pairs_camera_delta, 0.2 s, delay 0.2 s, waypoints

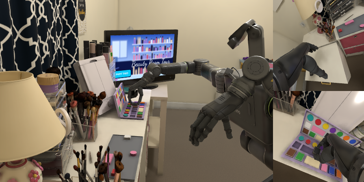R -11 68 1607, -4 100 6, -99 -5 9, 15, tips 15 26 124, 15 66 125, 6 45 64, -10 42 58, -22 41 52. L 217 133 793, -2 96 28, 97 -4 24, 96, tips 15 12 123, 21 -106 124, 4 -106 125, -13 -107 122, -28 -104 102. Camera 568, 3 -96 -28

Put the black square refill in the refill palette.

R: position x=-1 y=+19 z=+34 rotation rx=+0.2 ry=+0.7 rz=-0.3 grip=-15 thumb thumb_x=+0 thumb_y=+7 thumb_z=-1 index index_x=+1 index_y=-7 index_z=-2 middle middle_x=+0 middle_y=+0 middle_z=+1 ring ring_x=+0 ring_y=+0 ring_z=+0 little little_x=+1 little_y=-1 little_z=+1 | L: position x=+0 y=+0 z=+0 rotation rx=-0.1 ry=-0.1 rz=+0.0
